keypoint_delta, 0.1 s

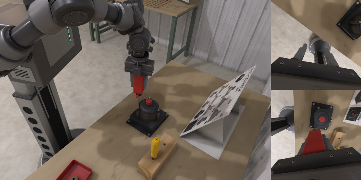R 24 524 651, 0 100 0, 96 0 -26, 42. L 9 582 925, 0 100 0, -26 0 -97, 59. Base. Camera 1616, 1 65 76, 100 -2 0

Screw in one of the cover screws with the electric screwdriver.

R501508500509499499489500504 L502501500499499500499499500 B500500500
